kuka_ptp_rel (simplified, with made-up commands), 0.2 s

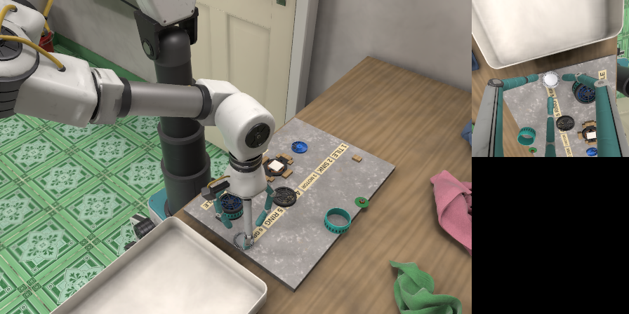R joints 82 45 -117 119 67 -65 -63, 460 -159 59, 0 0 -100, -80 60 0, 59, tips 0 -36 200, 31 18 200, -31 18 200. Torso joints 479. Base. Camera 853 -524 782, -55 48 -69, 66 75 -1

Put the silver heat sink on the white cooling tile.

PTP_REL {A1 0.26, A2 -0.10, A3 -0.60, A4 0.01, A5 -0.11, A6 0.43, A7 0.23}
GRIP(59.6)
